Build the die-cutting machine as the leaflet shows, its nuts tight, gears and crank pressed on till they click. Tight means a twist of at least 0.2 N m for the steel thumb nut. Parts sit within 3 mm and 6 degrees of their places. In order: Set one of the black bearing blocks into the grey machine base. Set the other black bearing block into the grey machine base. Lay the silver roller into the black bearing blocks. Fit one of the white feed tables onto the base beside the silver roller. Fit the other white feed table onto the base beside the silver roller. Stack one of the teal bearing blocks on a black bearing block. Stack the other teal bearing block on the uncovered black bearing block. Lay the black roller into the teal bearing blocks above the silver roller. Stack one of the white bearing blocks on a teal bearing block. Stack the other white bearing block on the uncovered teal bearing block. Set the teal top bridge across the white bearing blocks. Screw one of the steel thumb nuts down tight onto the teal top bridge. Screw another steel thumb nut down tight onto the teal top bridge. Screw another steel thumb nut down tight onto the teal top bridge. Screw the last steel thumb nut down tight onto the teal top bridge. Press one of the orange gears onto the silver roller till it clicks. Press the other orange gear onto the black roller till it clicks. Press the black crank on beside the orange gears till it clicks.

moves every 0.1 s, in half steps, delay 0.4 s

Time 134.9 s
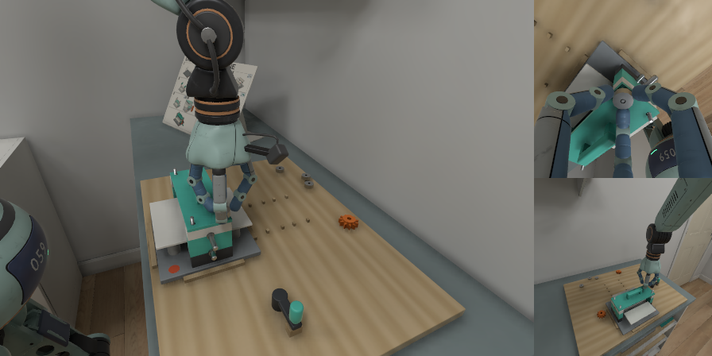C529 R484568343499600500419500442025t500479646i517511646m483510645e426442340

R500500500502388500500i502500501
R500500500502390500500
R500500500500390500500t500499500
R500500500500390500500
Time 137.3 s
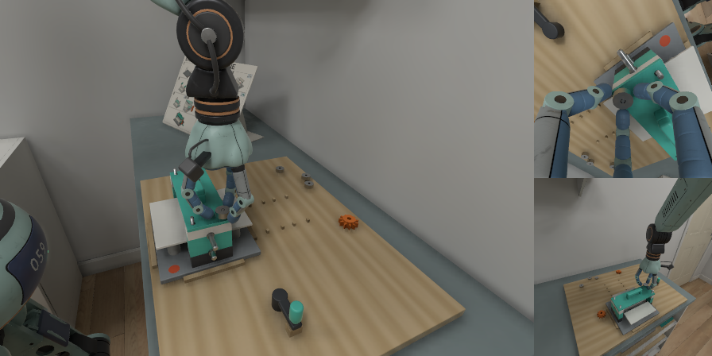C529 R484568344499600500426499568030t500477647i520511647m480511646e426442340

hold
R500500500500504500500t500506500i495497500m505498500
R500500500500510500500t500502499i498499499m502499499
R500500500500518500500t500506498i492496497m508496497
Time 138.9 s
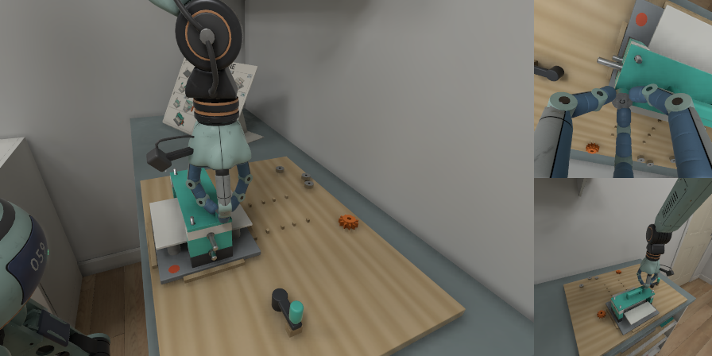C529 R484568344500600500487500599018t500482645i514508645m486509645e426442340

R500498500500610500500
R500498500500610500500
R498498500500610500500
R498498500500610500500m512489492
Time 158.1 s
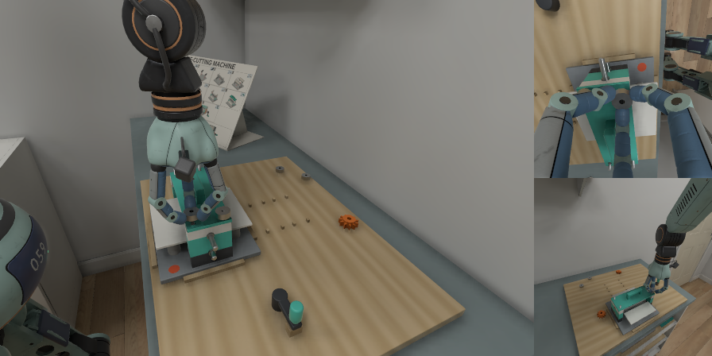C529 R472566338499600499403499523019t500482646i515508646m485508646e417437338

hold
R500500500500510500500
R500500500500528500500
R502500500498562500500
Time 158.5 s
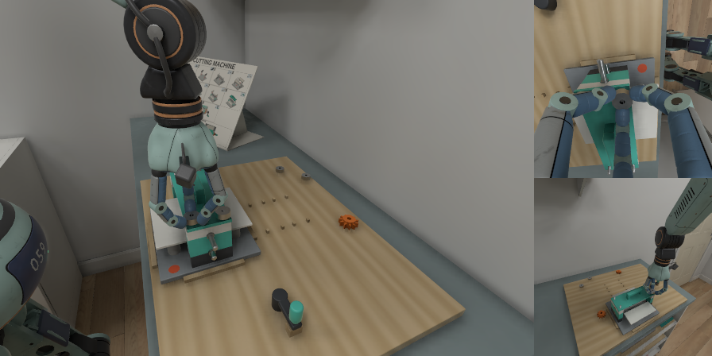C529 R472568338499600499403499523019t500482646i515508646m485508646e419437338

R502500500498592500500
R502500500500606498500
R500500500500610498500
R500500500500612500500i490495495m508492495
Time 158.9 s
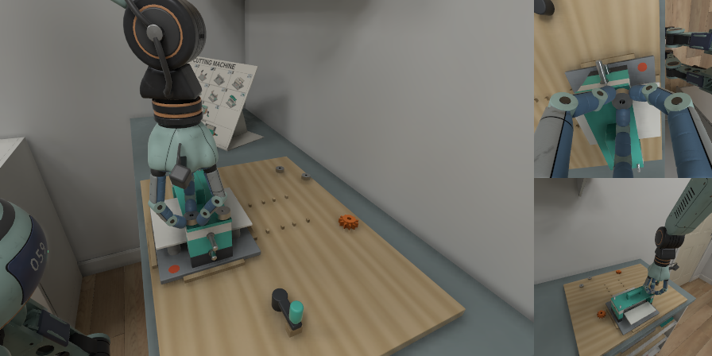C529 R472568338499600500405500532019t500482646i516508646m485509646e419437338

R500500500500610500500
R500500500500612500500
R500500500500612500500
R500500500500608500500
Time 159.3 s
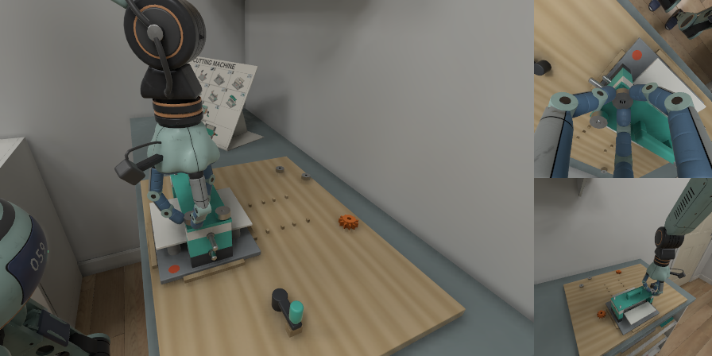C529 R472568339500600499451501587019t500482646i516507646m486509646e419437338

R500500500498610500500
R498500500498612500500
R498500500500610498500
R498500500500608498500
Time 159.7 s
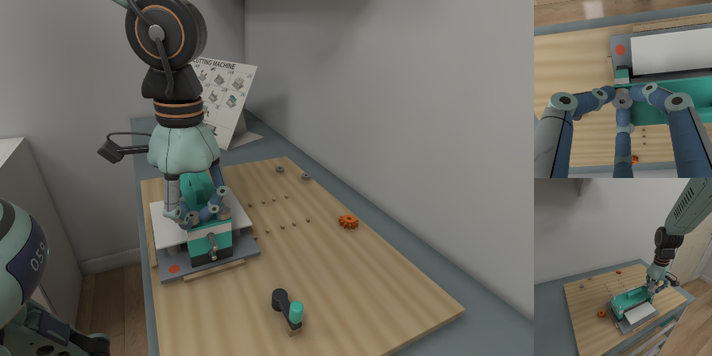C529 R473568339499600499531501595019t500482646i516508646m485509646e419438338

R498500500500610500500
R500500500500610500500m508491496
R500500500500610500500
R498498502500612498500
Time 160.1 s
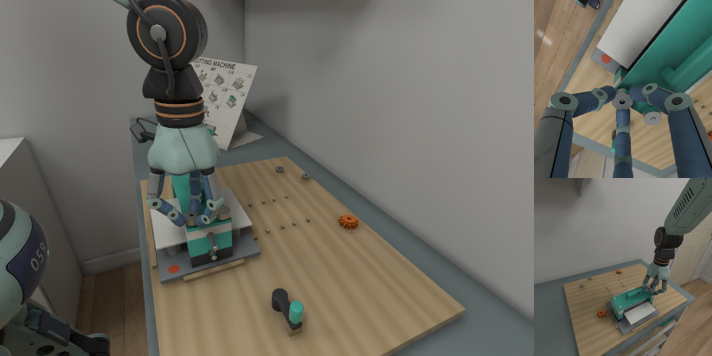C529 R473568339499600499591501542019t500482646i515508646m485509646e419438338

R498500502500610498500
R498500502500610500500
R500500502500610500500
R500500502498608500500
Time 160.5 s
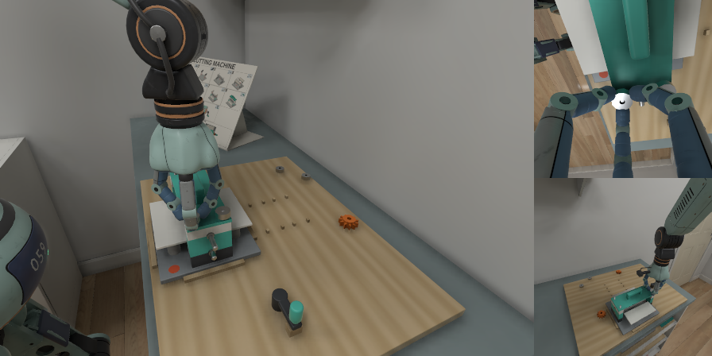C529 R473568338499600499592501462019t500482646i515508646m485508646e419438338

R500500502498610500500i491494496m509491494
R500500502500612498500
R500500502500610498500
R500500502500608498500
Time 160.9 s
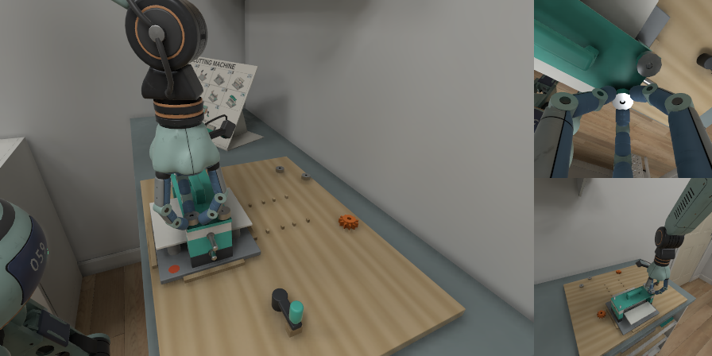C529 R473568338499600499535500406019t500482646i515509646m485508647e419438338

R500500502500610500500
R502500502498612500500
R502500502498604500500
R502500502500566498500
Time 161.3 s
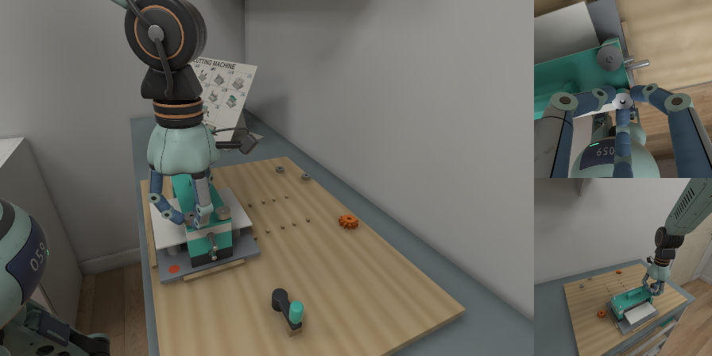C529 R472568338499600499456499410019t500482646i515509646m485508646e419438338

hold
hold
hold
R502500500500496500500t500504499i495497498m504496498
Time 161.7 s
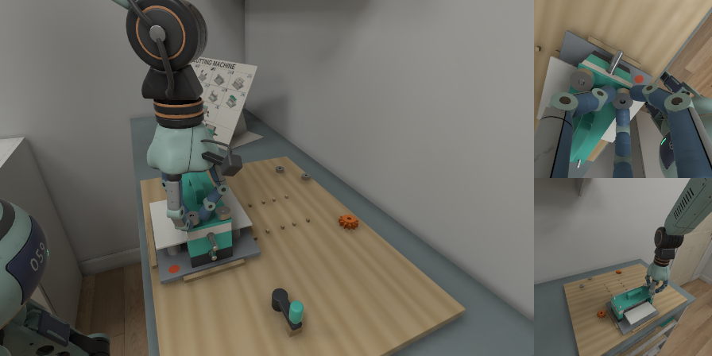C529 R472568338499600499405499469019t500482646i516508646m485508646e419438338

R502500500500492500500t500499500i499500500m500499500
R502500502500482500500t500498500i502501500m498501500
R502500502500466500500t500496500i503502500m497502500
R502500500500434500500
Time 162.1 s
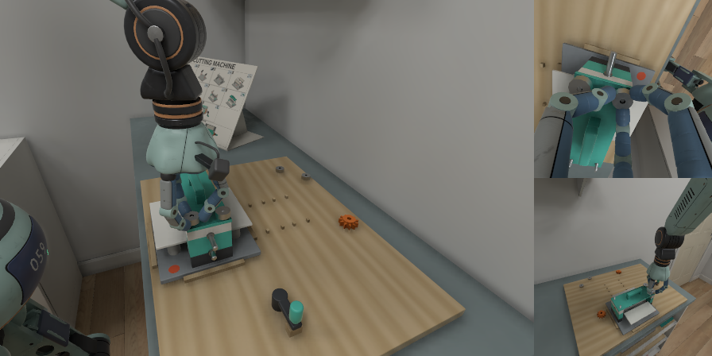C529 R472568338499600499402499480019t500482646i516508646m485508646e419438338

R500500500500406500500t500499500
R500500500500392500500i502500500m498501500
R500500500500390502500t500499500i502501500m498501500
R500500500500392502500
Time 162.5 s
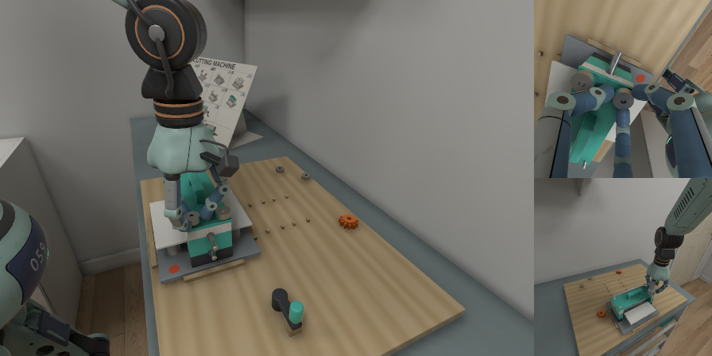C529 R473568339499600499408499461025t500479646i518511647m483510646e419438338

R500500500502390500500
R500500500502390500500
R498500500500388502500
R500500500500390502500
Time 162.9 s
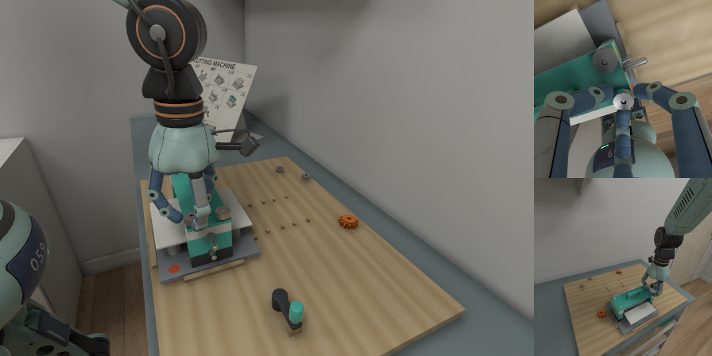C529 R473568339499600499464498407029t500478646i520511647m481511646e419438338

R500500500500390500500
R500500500502390500500
R500500500502390502500
R500500500500390502500
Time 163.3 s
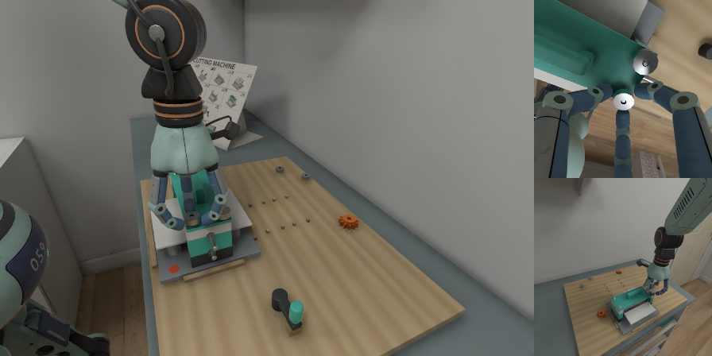C529 R472568339499600499544499410030t500477646i520512647m480511646e419438338

R500500500500392500500t500499501
R500500500500390500500
R500500500500390502500
R500500500500390502500
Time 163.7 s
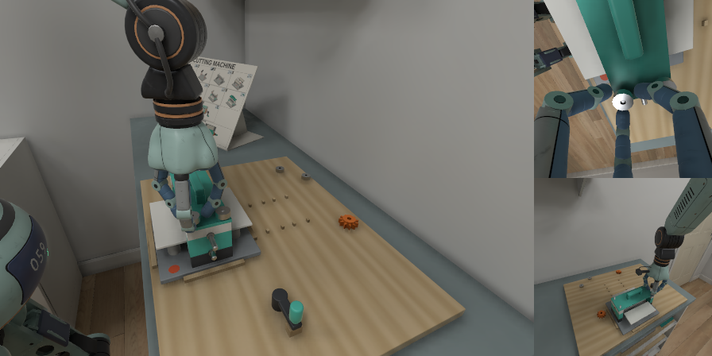C529 R472568339499600499595501470030t500477646i521512647m480511646e419438338

R500500500500390500500
R500500500500390500500
R500500500500388502500
R500500500500388502500
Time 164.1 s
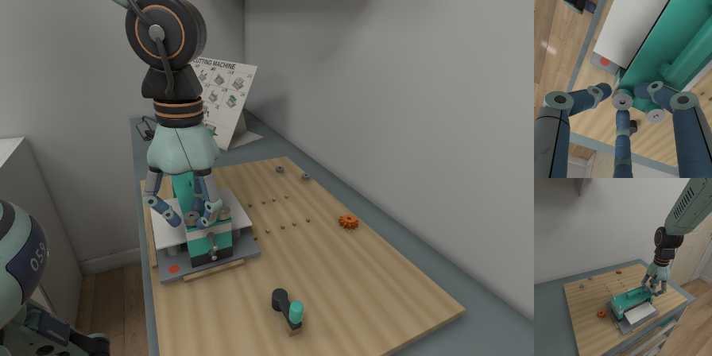C529 R472568339499600499592501540031t500476647i521512647m480511646e419438338

R500500500502388500500
R500500500502390500500
R500500500500392502500
R500500500500390502500
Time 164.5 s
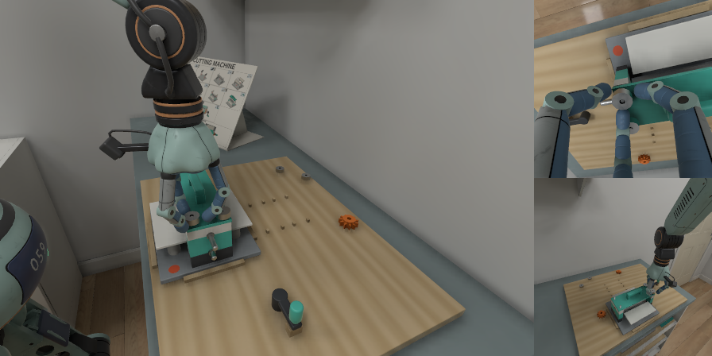C529 R472568339499600499523501597031t500476647i521512647m480511646e419438338

R500500500500390500500
R500500500500392500500
R500500500500398500500
R500500500500434500500
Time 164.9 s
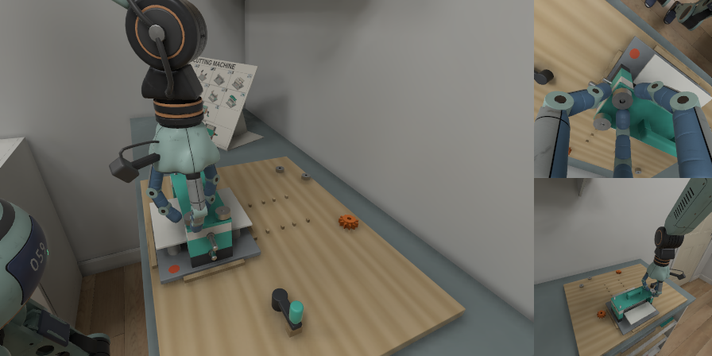C529 R472568339499600499444500583031t500476647i521512647m480511646e419438338

hold
hold
hold
R500500500500504500500t500506500i491495500m509495500
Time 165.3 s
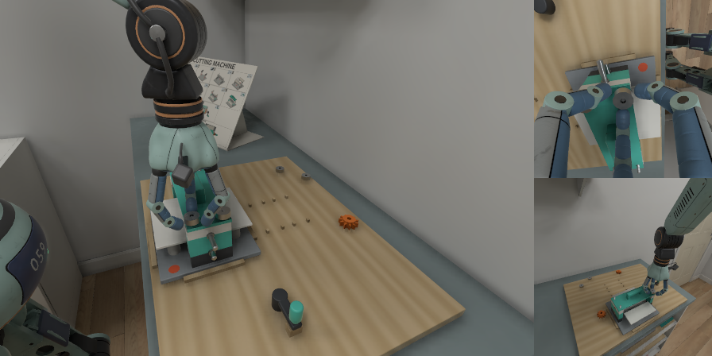C529 R473568339499600499402500522031t500476647i521512647m480511646e419438338

R500500500500508500500
R500500500500518500500t500506500i495497500m504498500
R500500500500532500500t500502499m501499499
R500500500500564500500t500507497i491496495m508495496
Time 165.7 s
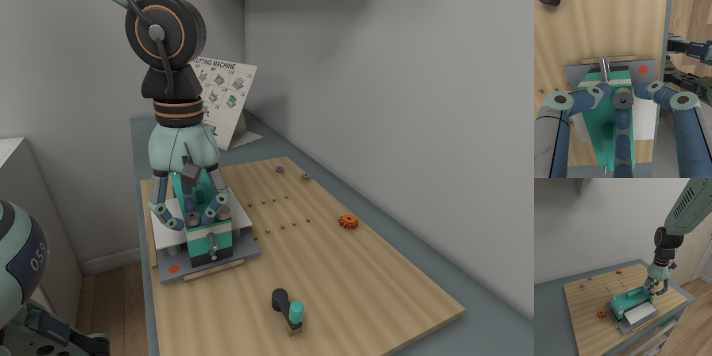C529 R472568339500600499402500518031t500476647i520512647m480511646e419437338

R500502500500594500500t500511494i484492491m514491492
R500500500500608498500t500512494i484492491m515491492
R500500500500610498500t500513494i483492491m516491491
R500500500500610500500t500513494i481492490m517490490
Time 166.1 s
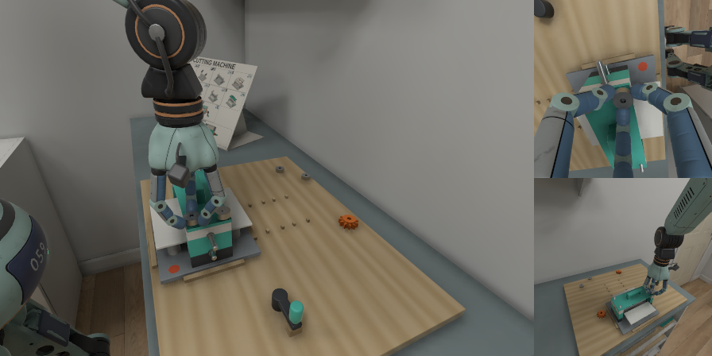C529 R472568339499600499407500536021t500481647i517509648m485509647e419437338

R500498500500610500500t500514493i480492489m518489489
R500500500498612500500
R500500500498612500500
R500498500500610500500
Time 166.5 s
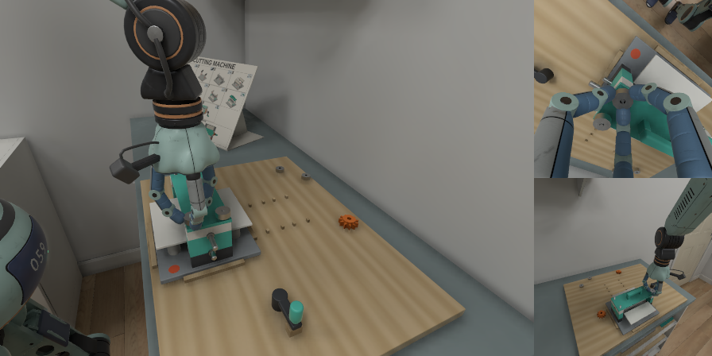C529 R473568339500600499460500592018t500482646i516507647m486509647e419437338

R500498500500610498500
R500500500500608498500
R500500500500612500500
R500498500500610500500i480493490m517488489
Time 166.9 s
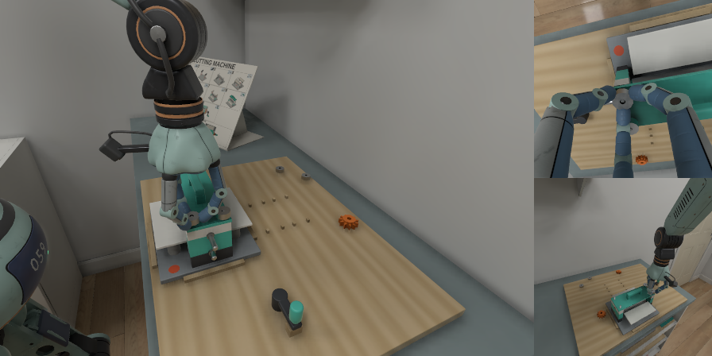C529 R473568338499600499541501591018t500482646i515507646m486509647e419438338

R500498502498610500500
R500500502498610498500
R500500500500612498500
R500498500500610498500
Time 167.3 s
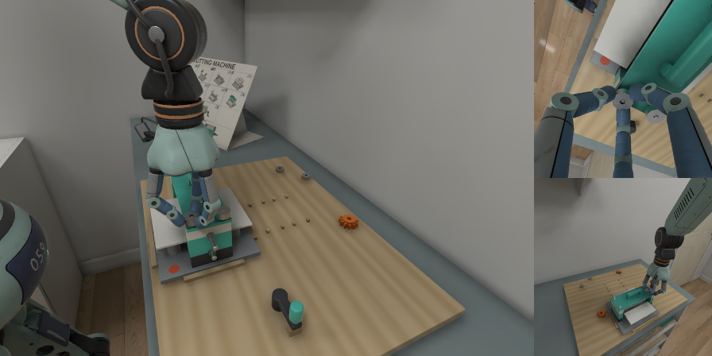C529 R473568338499600499594501533018t500482646i515507646m486509647e419438338

R500498500500610500500
R500500500500612500500
R500500500500610500500
R500498502500610498500
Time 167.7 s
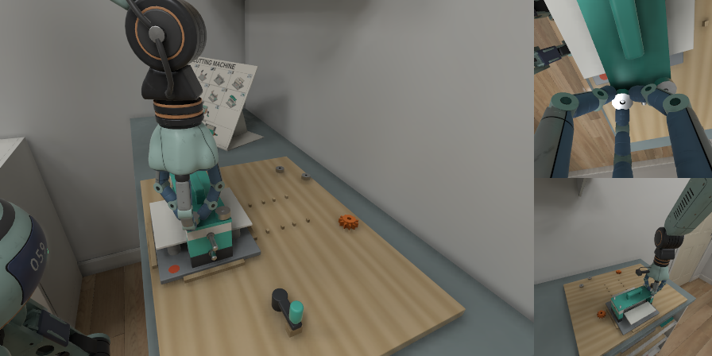C529 R473568338500600499589500454018t500482646i514508646m485508647e419438338

R500498502500610498500
R500500500500608500500
R500500500500610500500t500513494m519489488
R500498502498610500500
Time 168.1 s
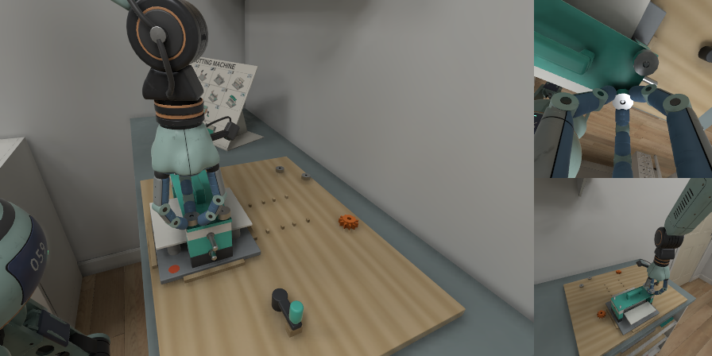C529 R473568338499600499526500403018t500482646i514509646m485508647e419438338

R500498502498610498500
R500500502500610498500
R500500500500602500500
R500498500500564500500
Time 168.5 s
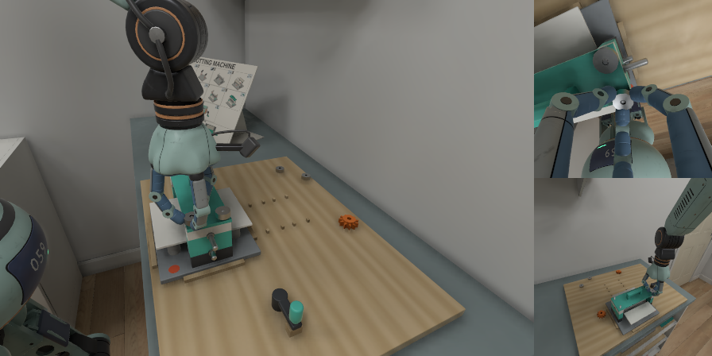C529 R473568338499600500447499415018t500483646i514509647m485508647e419438338

R500498502500522500500
hold
hold
R500500502500496500500t500510496i485494492m515492492
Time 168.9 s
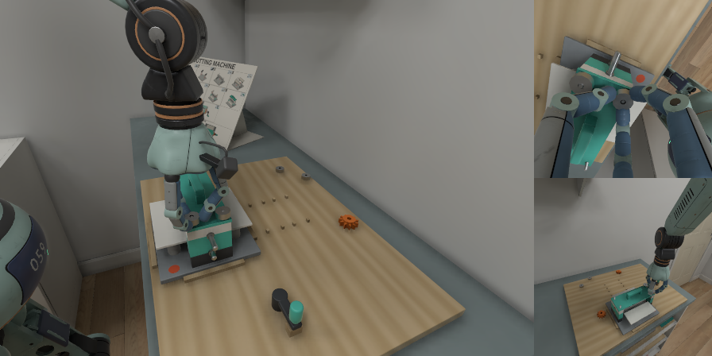C529 R473568338499600499403499474018t500483646i515509647m485508646e419438338

R500500500500492500500t500503499i495498498m505497498
R500498500500482500500t500499500i501500500m499500500
R500500500500466500500t500497500i503501500m497502500
R500500500500436500500t500495500i504502500m496503500
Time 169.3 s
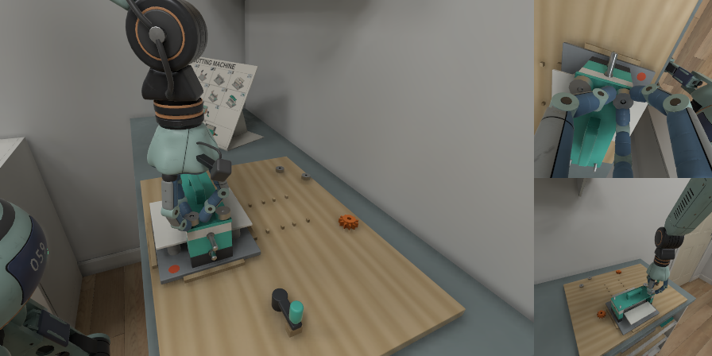C529 R473568338499600499402499478018t500483646i515509647m485508646e419438338

R500500500500406500500
R500500500500394500500t500499500
R500500500500392502500t500500499i502501500
R500500500500390502500t500500499
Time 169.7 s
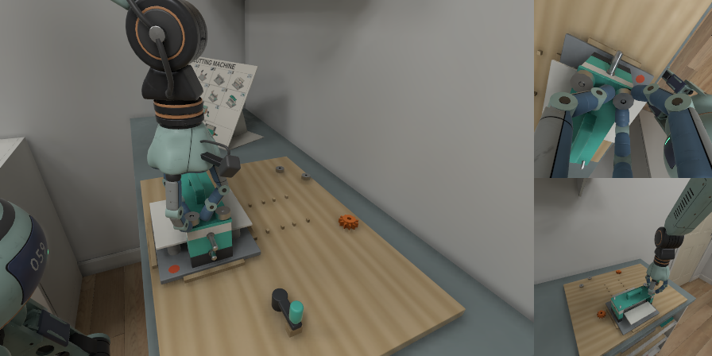C529 R473568338499600499409499459023t500480646i517510647m483509647e419438338

R500500500502388500500t500499500
R500500500502390500500
R500500500500390502500
R500500500500390502500
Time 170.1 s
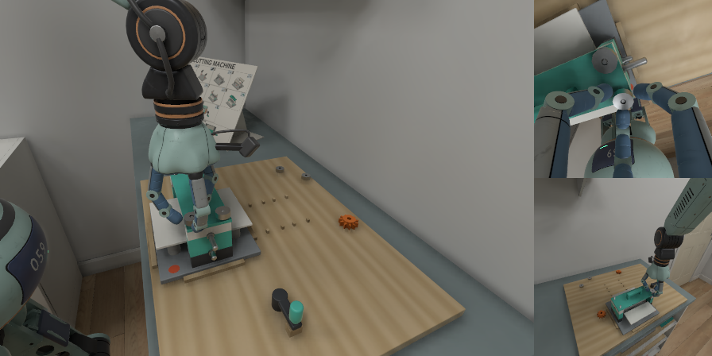C529 R473568338499600499464498407029t500478646i520512647m480511647e419438338

R500500500502392500500
R500500500502392500500
R500500500500390502500
R500500500500388502500
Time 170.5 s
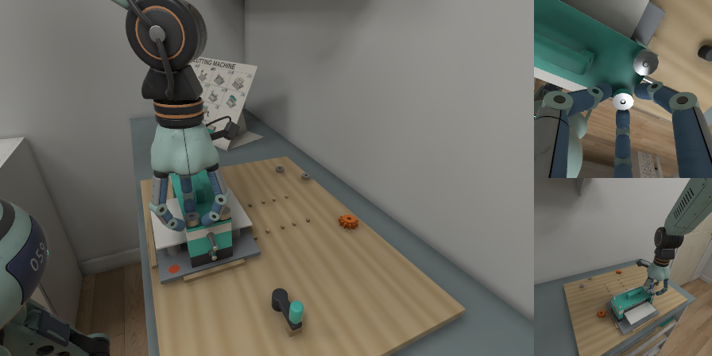C529 R473568338499600499535499406030t500476646i520512647m480511647e419438338

R500500500500390500500
R500500500500392500500
R500500500500392502500
R500500500500392502500
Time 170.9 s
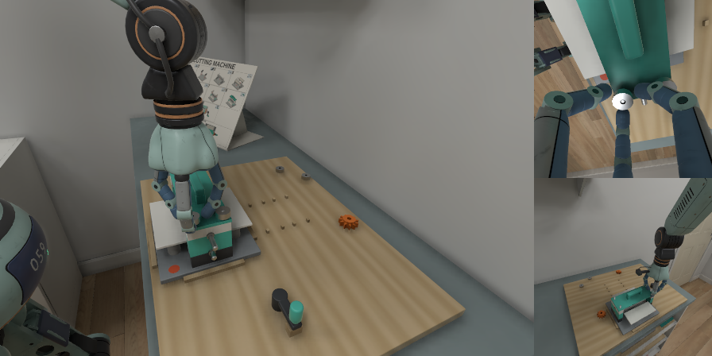C529 R473568339499600499596501471030t500476646i520512647m480511647e419438338

R500500500502390500500
R500500500502388500500
R500500500500388500500
R500500500500390500500
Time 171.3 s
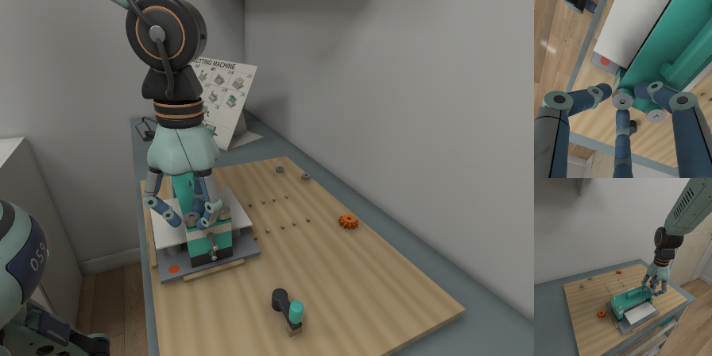C529 R473568338499600499587501550030t500476646i520512647m480511647e419438338

R500500500500392502500
R500500500500390502500
R500500500500390500500
R500500500500388500500
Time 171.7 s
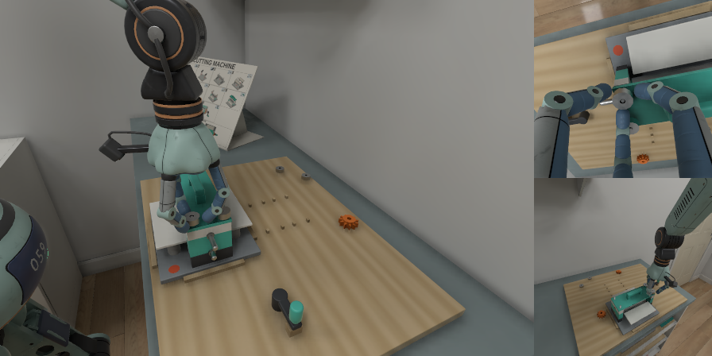C529 R473568339500600500532501595030t500476646i520512647m480511647e419438338

R500500500500388500500
R500500500500390500500
R500500500500398500500
R500500500500434502500
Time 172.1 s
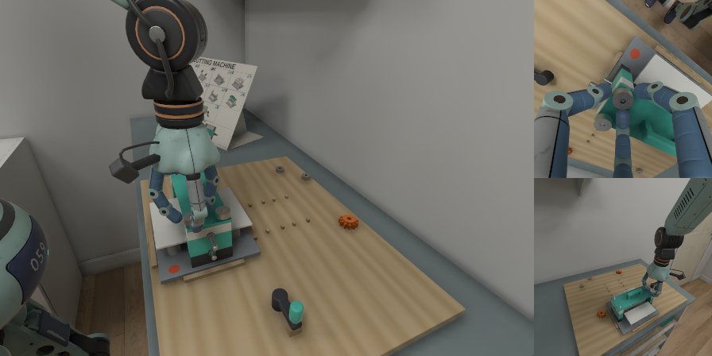C529 R473568339499600499453500589030t500476646i520512647m480511647e419438338

hold
R500500500500496500500
hold
hold
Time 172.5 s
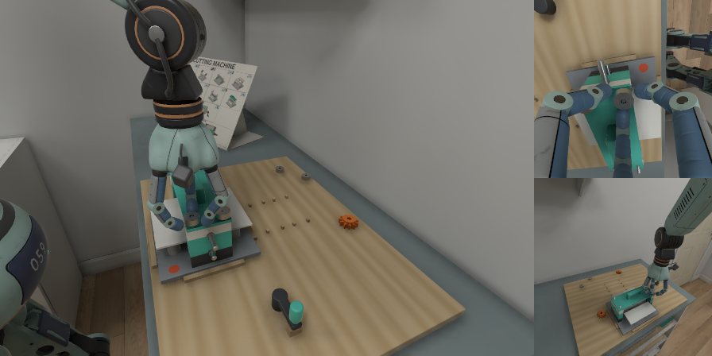C529 R473568339500600499402500521030t500476646i520512647m480511647e419438338

R500500500500504500500t500505500i495497499m505497499
R500500500500510500500t500510500
R500500500500520500500i495497500m505497500
R500500500500532500500t500505500i496497500m500501500
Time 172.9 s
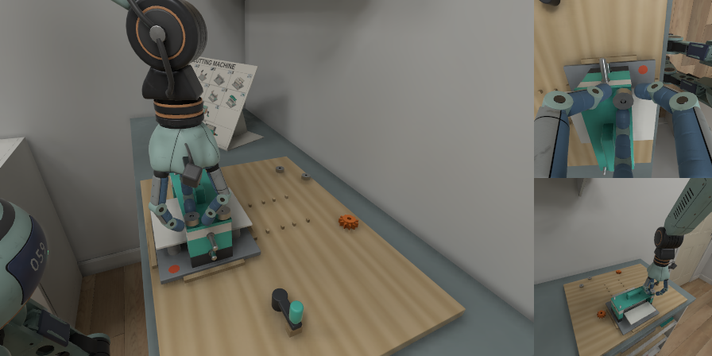C529 R473568339499600499401499517030t500476646i520512647m480511647e419438338

R500500500500562500500t500503498i496497498m504497498
R498502500500594498500t500508496i489494494m511493494
R498502500500608498500t500513493i483491490m517489491
R498500500500610500500t500514493i482491490m517490491
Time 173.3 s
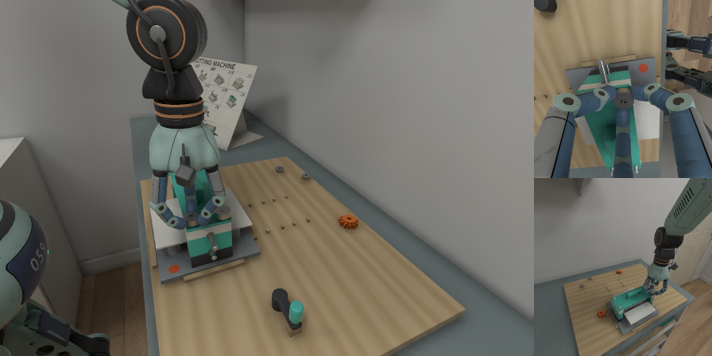C529 R473568339499600499404500528021t500483647i517510647m484510647e419438338

R498500500500610500500m516491491
R498500500500610500500
R498500500500612500500
R498500502500610500500
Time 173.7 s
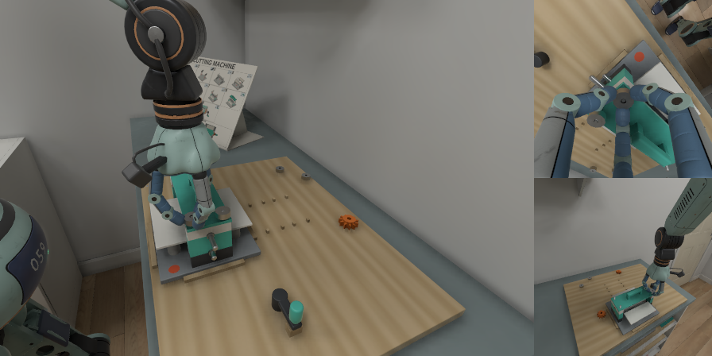C529 R473568339500600499443500582018t500483647i516508646m485508646e419438338

R498500502500608500500
R498500502500608500500
R500500502500612500500
R500500502500610500500
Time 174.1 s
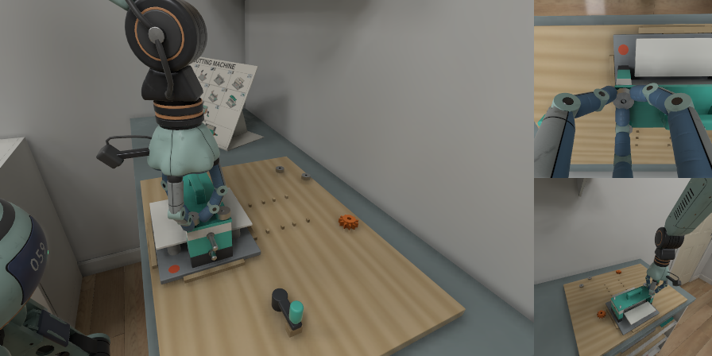C529 R473568338500600499521501598018t500483646i516509646m485508646e419438338

R500500502498610500500
R500500502498610500500
R500500502500610498500
R500498502500610498500
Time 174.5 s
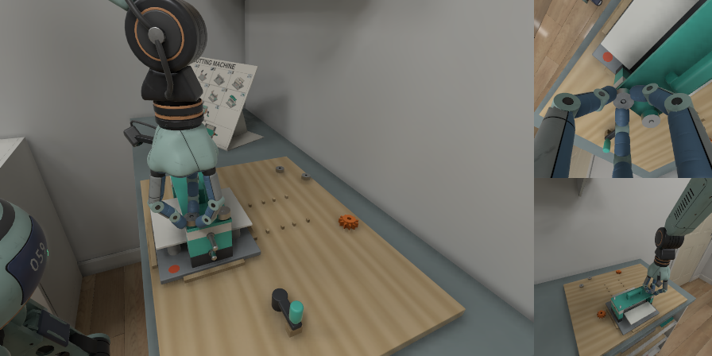C529 R473568338499600499586501551018t500483646i515509646m485507646e419438338

R502498502500608498500
R502500502500610498500
R502500502500610500500
R502500502500610500500
